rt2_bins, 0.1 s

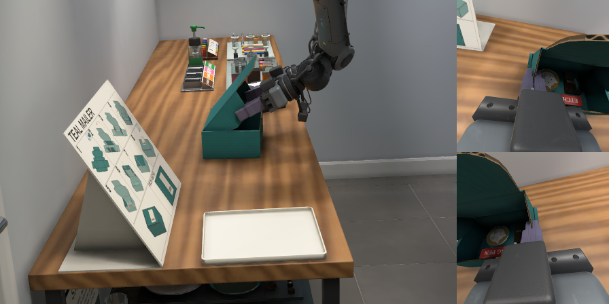R 66 -92 116, 93 12 -35, 13 -99 1, 2. L 52 118 120, 88 10 -47, 11 -99 0, 6. Base. Camera -267 1851 607, 19 -93 -32, -98 -19 -5

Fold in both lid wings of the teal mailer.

0 128 128 128 128 127 129 255 128 128 128 128 128 128 255 128 128 128
